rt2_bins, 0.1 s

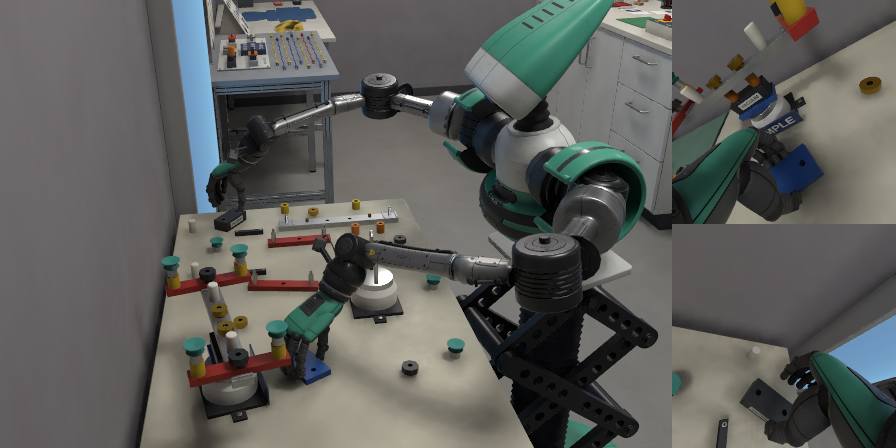R 638 -438 57, 0 -1 -100, 76 -66 1, 59, tips 15 10 124, 21 84 126, 4 84 125, -12 84 122, -27 87 109. L 589 188 16, 0 0 -100, -96 -26 0, 46, tips 16 -16 124, 21 -78 126, 4 -77 125, -13 -76 122, -28 -74 109. Base. Camera 788 1196 786, -23 -87 -44, -96 27 -3

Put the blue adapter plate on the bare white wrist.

0 128 128 128 128 128 128 98 128 128 128 128 128 128 128 128 128 128 128 128 128 128 128 127 127 137 128 128 128 172 128 128 128 128 128 128 128 128 128 128 128 128 128 128 128 128 128 128
